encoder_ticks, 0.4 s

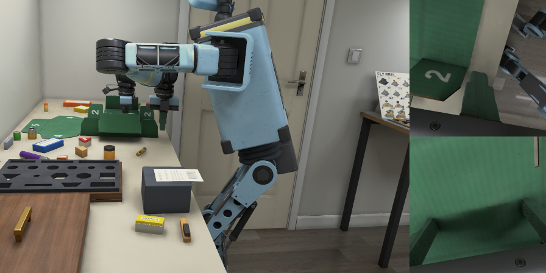R joints 105 13 -102 90 84 -77 58, 462 -10 15, 0 0 -100, 36 -93 0, 110. L joints 110 25 -108 136 76 -78 44, 275 78 44, 1 0 -100, -93 -37 -1, 0. Torso joints 450. Base. Camera -108 1436 434, 15 -95 -28, -98 -18 9
3243,2194,892,3076,3001,1170,2705,110,3304,2329,822,3591,2913,1157,2550,0,450,0,0,2048

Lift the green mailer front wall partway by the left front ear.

3227,2189,883,3061,2991,1184,2698,110,3319,2358,830,3586,2933,1158,2511,0,449,0,0,2048
